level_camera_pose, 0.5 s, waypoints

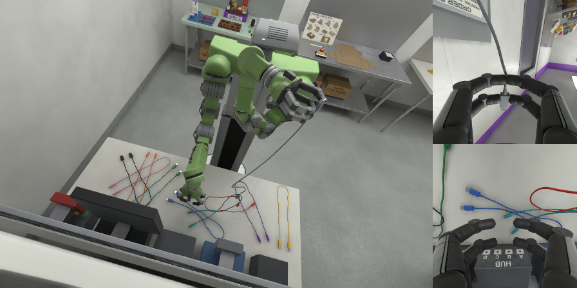R 7 994 349, -1 100 -5, 97 0 -23, 26, tips 18 -21 131, 18 21 131, -18 21 131, -18 -21 131. L 313 340 364, 63 5 -77, 77 0 64, 0, tips 19 7 130, 18 -4 130, -18 -13 130, -18 14 130. Base. Camera 1124, 11 81 58, 99 -14 0
R502749337499600495597500477026t500500500i500500500m500500500r500500500 L578585341563505423577500564000t500500500i500500500m500500500r500500500 B500500500

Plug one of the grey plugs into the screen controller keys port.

L577595341566508425575500566000t500479481i500532469m500532471r500467472
